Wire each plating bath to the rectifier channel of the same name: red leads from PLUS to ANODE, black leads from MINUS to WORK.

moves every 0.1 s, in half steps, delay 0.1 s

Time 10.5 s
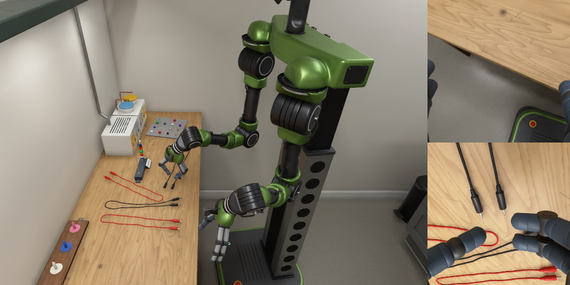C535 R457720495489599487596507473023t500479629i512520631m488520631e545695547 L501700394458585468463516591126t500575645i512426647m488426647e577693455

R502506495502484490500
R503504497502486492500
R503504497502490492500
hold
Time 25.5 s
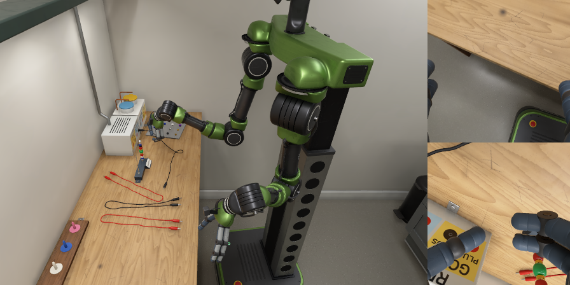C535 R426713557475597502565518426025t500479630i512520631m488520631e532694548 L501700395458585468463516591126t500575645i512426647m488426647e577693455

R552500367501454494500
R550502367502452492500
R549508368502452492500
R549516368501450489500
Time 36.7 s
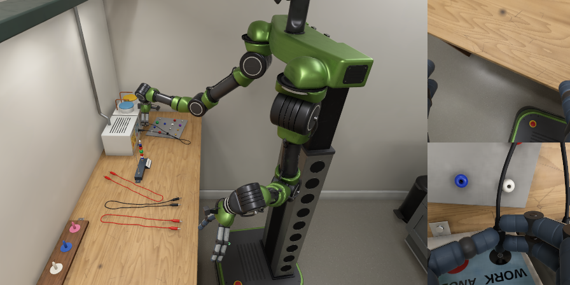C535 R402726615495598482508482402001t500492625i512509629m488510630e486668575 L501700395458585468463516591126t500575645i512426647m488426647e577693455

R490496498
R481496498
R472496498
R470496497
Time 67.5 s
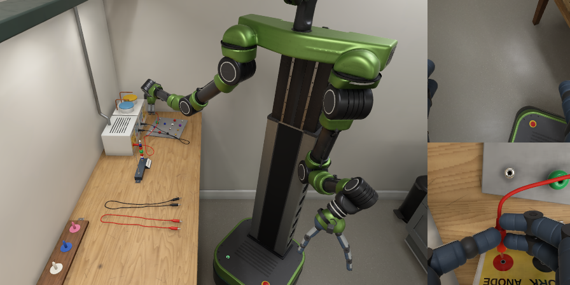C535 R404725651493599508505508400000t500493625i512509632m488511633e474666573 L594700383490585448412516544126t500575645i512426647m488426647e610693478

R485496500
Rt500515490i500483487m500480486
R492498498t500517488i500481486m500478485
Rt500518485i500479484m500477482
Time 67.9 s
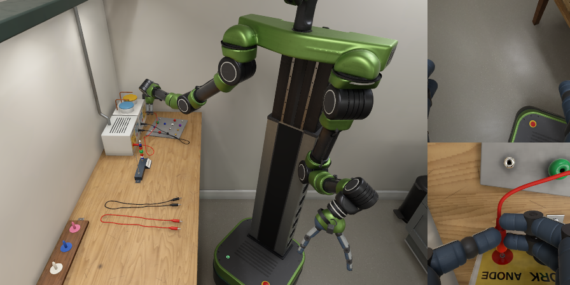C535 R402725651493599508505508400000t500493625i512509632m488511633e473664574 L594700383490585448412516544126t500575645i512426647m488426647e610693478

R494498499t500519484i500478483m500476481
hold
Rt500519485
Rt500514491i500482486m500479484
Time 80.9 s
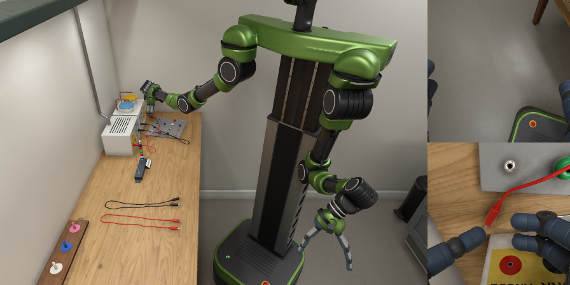C535 R403728653490599508493508401024t500479629i512520631m488520631e472664575 L594700383490585448412516544126t500575645i512426647m488426647e610693478

R505512509498516504500
R505508504499510502500
R504502502
hold
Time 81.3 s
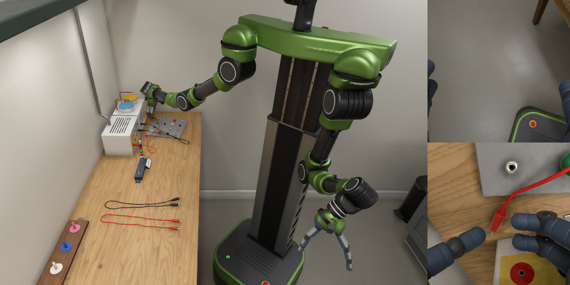C535 R404730655489599509486507401024t500479629i512520631m488520631e471662576 L594700383490585448412516544126t500575645i512426647m488426647e610693478

hold
R500508500495500502500
R497518501488500503500
R497528501488500503500
R497532501490500502500
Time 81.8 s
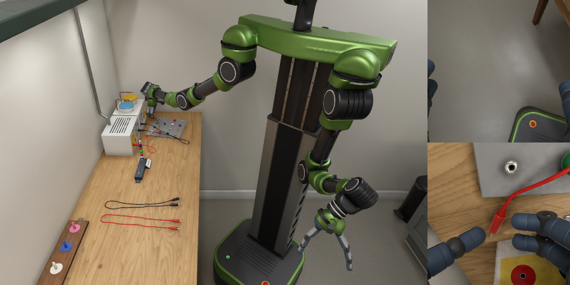C535 R403732655489599506486504401024t500479629i512520631m488520631e471660578 L594700383490585448412516544126t500575645i512426647m488426647e610693478

R498534499
R501532498
R503522497
hold
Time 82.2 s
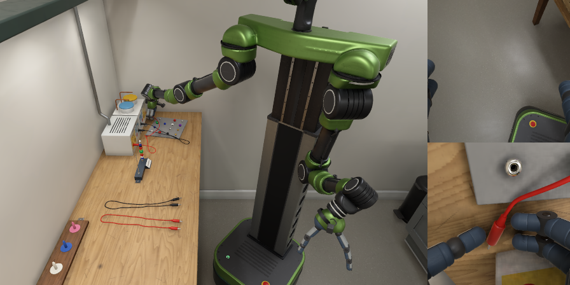C535 R402738655488599502486500401023t500479629i512520630m488520631e467652582 L594700383490585448412516544126t500575645i512426647m488426647e610693478

R503506497
hold
Rt500499501i500501501
hold
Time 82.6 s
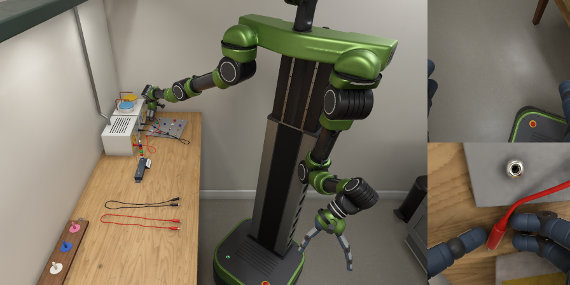C535 R402738655488599502486500401023t500480629i512520630m488520631e466650583 L594700383490585448412516544126t500575645i512426647m488426647e610693478

hold
Rt500504501i500496501m500495500
hold
Ri500496501
Rt500505498i500497499m500496498
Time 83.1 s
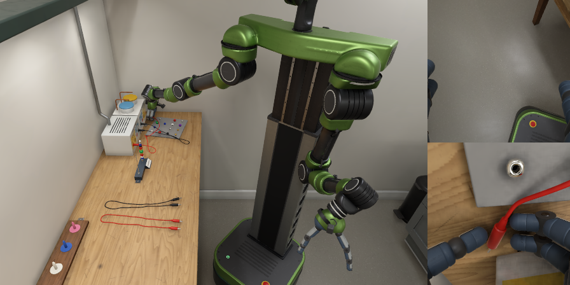C535 R402738655488599502486500401018t500482629i512518630m488517631e466650583 L594700383490585448412516544126t500575645i512426647m488426647e610693478

Rt500514491i500489495m500489494
Rt500517488i500487493m500487492
Rt500510494i500491497m500492496
Rt500504499i500495499m500495499
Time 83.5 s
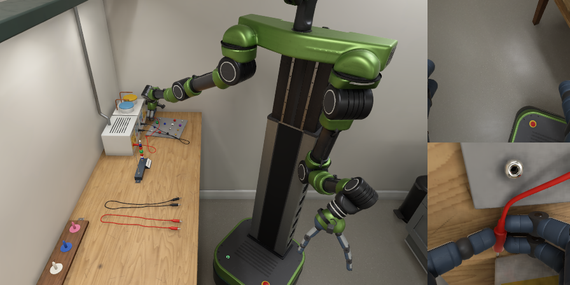C535 R402739655488599502486500401004t500490624i512512627m488511628e466650583 L594700383490585448412516544126t500575645i512426647m488426647e610694478

Rt500500502i500498501m500498501
Rt500499502i500499501m500499501
Rt500499502
Ri500500501m500500501
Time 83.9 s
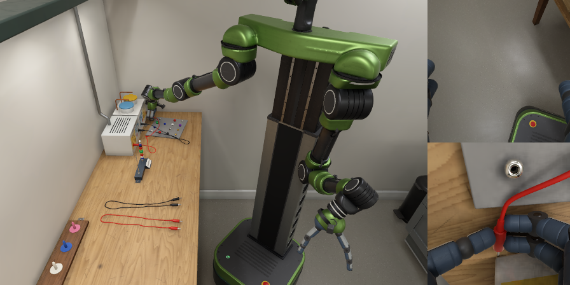C535 R402738655488599502486500401006t500489626i512512629m488511629e466650583 L594700383490585448411516544126t500575645i512426647m488426647e610693478

Rt500501500i500499500m500498500
Rt500510495i500492497m500492497
Rt500518487i500485492m500486492
Rt500521482i500482489m500482489
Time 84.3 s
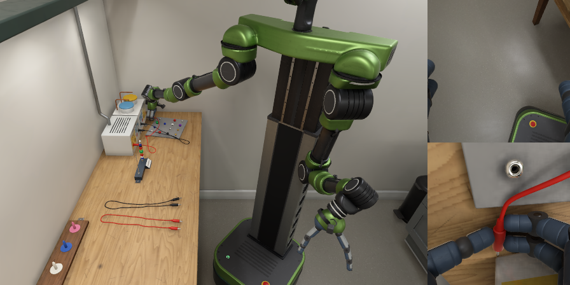C535 R402738655488599502486500401006t500489627i512512629m488511629e466650583 L594700383490585448412516544126t500575645i512426647m488426647e610693478

Rt500521482i500481489m500481488
R504494500t500519484
R505482498t500518486
R512470499t500517487
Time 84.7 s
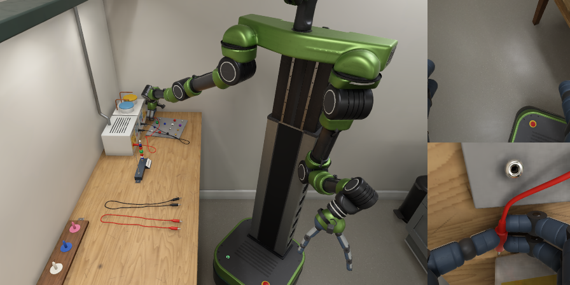C535 R402738655488599502486500401002t500492624i512511629m488510629e467652582 L594700383490585448412516544126t500575645i512426647m488426647e610694478

R516458499t500515490i500483490m500483490
R524452500t500512493i500486492m500486492
R527452499
R521466498
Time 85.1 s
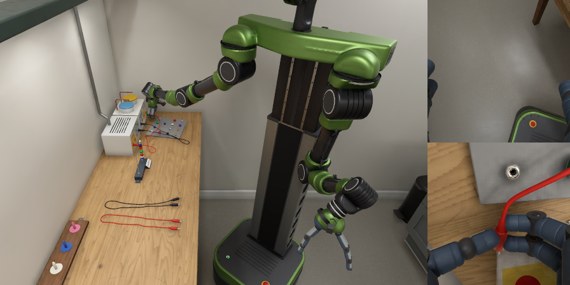C535 R405732655488599502486500401002t500492624i512511630m488510630e472661578 L594700383490585448412516544126t500575645i512426647m488426647e610694478

hold
R505492498
hold
R503498499
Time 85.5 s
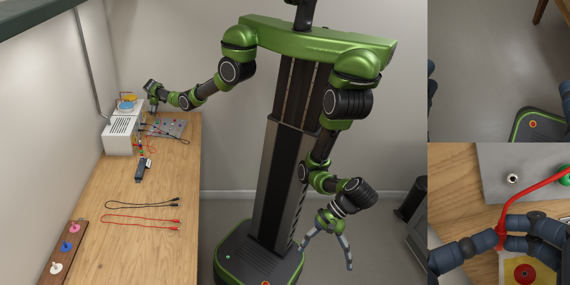C535 R407729655488599502486500401002t500492625i512511630m488510630e474663578 L594700383490585448412516544126t500575645i512426647m488426647e610693478

hold
R503498497499496502500
R504494495498490505500
R505490494496480509500
R505486489493472515500
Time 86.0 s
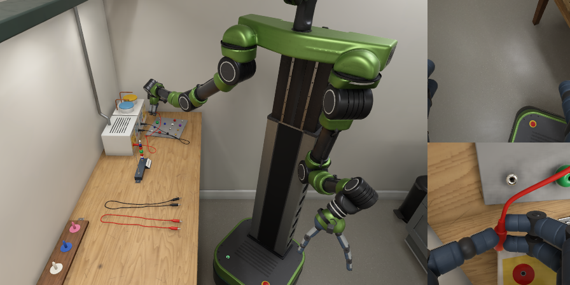C535 R407729654486599501489499401002t500492625i512511630m488510630e476665577 L594700383490585448412516544126t500575645i512426647m488426647e610693478

R501486487493466516500
R498488486492464518500
R492490488493466516500
R493492490493472515500
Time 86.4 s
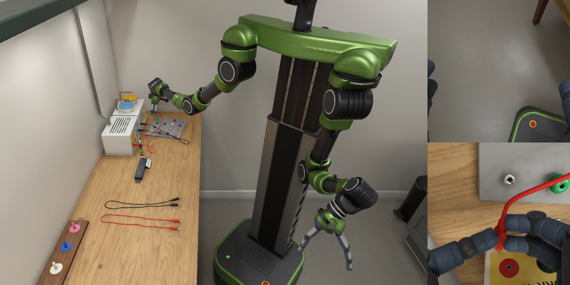C535 R407727652479598494505495400002t500492625i512511630m488510630e480668576 L594700383490585448412516544126t500575645i512426647m488426647e610693478

R494494493495482511500
hold
hold
hold
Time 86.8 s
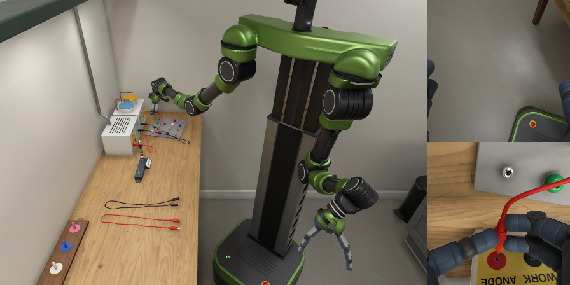C535 R405726651474596488518493402002t500492625i512511630m488510630e482669577 L594700383490585448412516544126t500575645i512426647m488426647e610693478

hold
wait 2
R501500498500498500500
hold
hold
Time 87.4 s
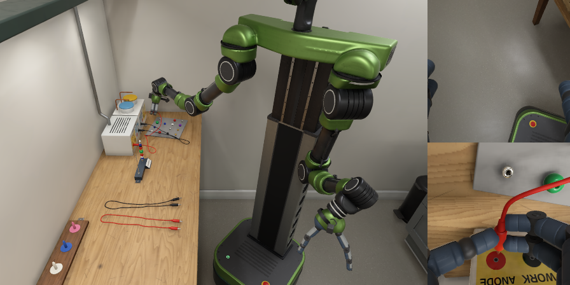C535 R405726651474596488519493402002t500492625i512511630m488510630e482669577 L594700383490585448412516544126t500575645i512426647m488426647e610693478

R503498499500500500500
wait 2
R493498501
R484498501
R478496501501498498500
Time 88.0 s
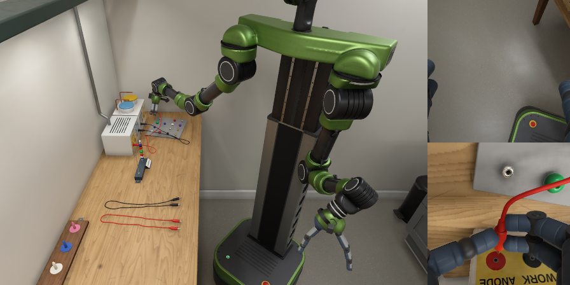C535 R405726651474596488519493402002t500492625i512511630m488510630e482669577 L594700383490585448412516544126t500575645i512426647m488426647e610693478

R478496499
R481496498
R485498500500500500500
R489496499
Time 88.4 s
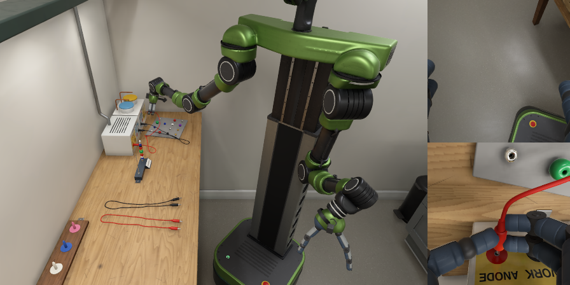C535 R401726651475596488520493402002t500492625i512511630m488510630e479666578 L594700383490585448412516544126t500575645i512426647m488426647e610693478

hold
Rt500515490i500484491m500484491
R498498499t500517488i500482489m500483489
Rt500519485i500481487m500481487
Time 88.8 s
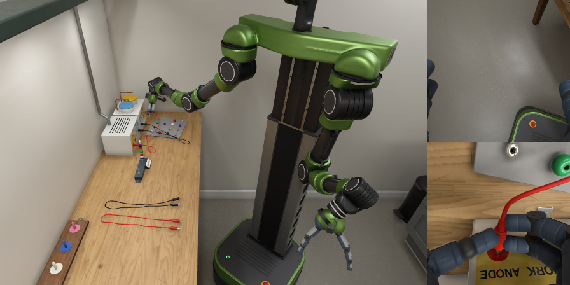C535 R400726651475596488519493402002t500492625i512511630m488510630e478665579 L594700383490585448412516544126t500575645i512426647m488426647e610693478

Ri500480487
R494498499
R486498498
R477498498
R470496497
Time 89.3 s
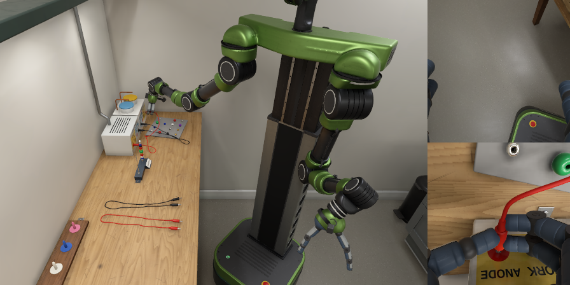C535 R399726651475596488519493402001t500492624i512511630m488510630e476664579 L594700383490585448412516544126t500575645i512426647m488426647e610693478

R473496496
hold
hold
hold
